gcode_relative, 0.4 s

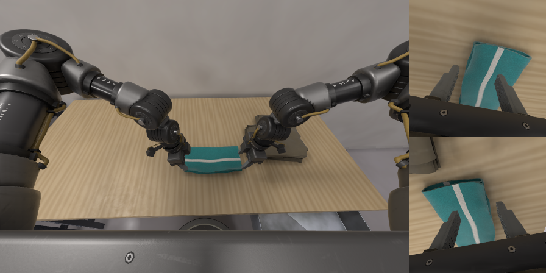R 407 -160 905, 4 21 -98, -100 -4 -5, 59. L 400 81 905, 5 -20 -98, 100 3 5, 59. Base. Head 0 52. Camera 124 0 1420, 62 0 -79, 0 -100 0

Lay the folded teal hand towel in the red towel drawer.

T1 G91 G1 X26.1 Y-11.7 Z6.5 A-0.4 B2.2 C0.0 S60.3
T2 G91 G1 X25.3 Y13.5 Z6.3 A0.0 B2.5 C-0.1 S60.2
